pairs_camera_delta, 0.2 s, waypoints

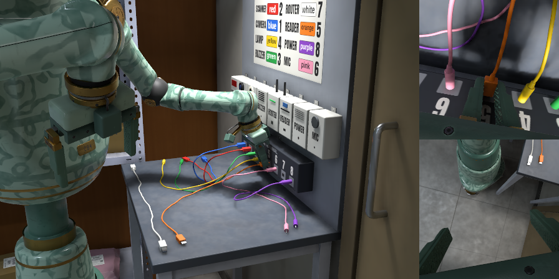R -172 34 668, -10 79 60, 71 -36 60, 110. L 172 70 1384, 35 86 38, -29 -29 91, 16. Base. Camera 1394, -2 -95 -30

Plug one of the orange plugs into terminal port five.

R: position x=+0 y=+0 z=+0 rotation rx=-0.1 ry=+0.1 rz=+0.0 | L: position x=-1 y=-1 z=+0 rotation rx=+0.1 ry=-0.1 rz=+0.0 grip=-16
